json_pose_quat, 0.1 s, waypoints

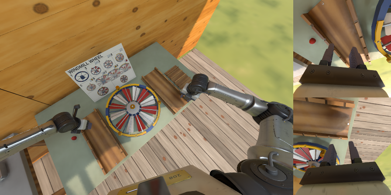R 383 -322 194, 0 1 -100, -76 -66 -1, 37. L 375 340 145, 0 0 -100, -28 -96 0, 45. Base. Head -15 69. Camera 214 -14 802, 35 -9 -93, -26 -97 0
{"right": {"position": [0.383, -0.322, 0.194], "rotation": [0.003, -0.910, 0.415, -0.001], "gripper": 0.037}, "left": {"position": [0.375, 0.340, 0.145], "rotation": [0.002, 0.990, -0.140, -0.001], "gripper": 0.045}, "base": [0.000, 0.000, 0.000], "head": [-0.261, 1.199]}

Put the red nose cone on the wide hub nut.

{"right": {"position": [0.384, -0.321, 0.194], "rotation": [0.003, -0.908, 0.418, -0.001]}, "left": {"position": [0.365, 0.395, 0.133], "rotation": [0.002, 0.999, -0.046, -0.001]}, "head": [-0.254, 1.190]}
